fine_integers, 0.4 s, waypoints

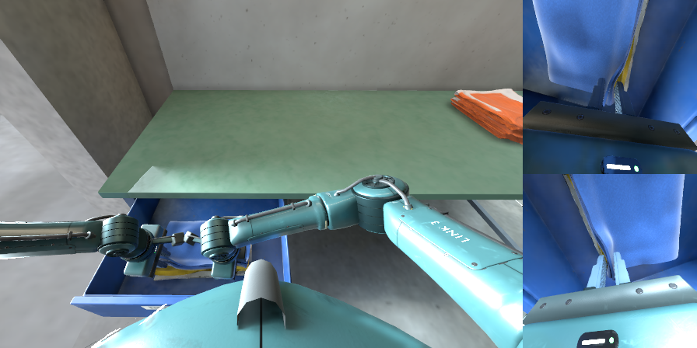R 336 78 721, 19 -2 -98, 98 -5 19, 15. L 341 268 721, 18 -1 -98, -98 5 -18, 19. Base. Head 0 45. Camera 110 0 1284, 71 0 -71, 0 -100 0
33603,7822,72118,21702,20561,1849,1527,34069,26797,72105,-20757,21771,-2049,1909,0,0,0,-11,7870

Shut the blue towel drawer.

32642,7813,72039,22699,21133,383,2698,33021,26767,72115,-21320,22700,-485,2734,3,-23,0,-11,7858
